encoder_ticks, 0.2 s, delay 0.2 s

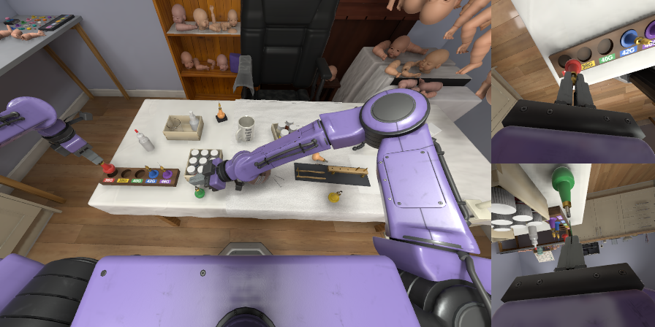R joints 106 10 54 110 -62 7 -24, 371 179 132, 1 86 -50, -100 1 0, 0. L joints 155 72 8 86 -45 -89 172, 455 556 145, -1 -2 -100, -53 -85 2, 10. Torso joints 700. Base. Head 0 58. Camera 119 1 652, 53 0 -85, 0 -100 0
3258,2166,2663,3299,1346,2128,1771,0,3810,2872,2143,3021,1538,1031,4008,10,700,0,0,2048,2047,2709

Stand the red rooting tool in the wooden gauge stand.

3257,2167,2663,3299,1346,2128,1771,0,3744,2786,2066,2971,1597,1178,4001,0,700,0,0,2048,2046,2707
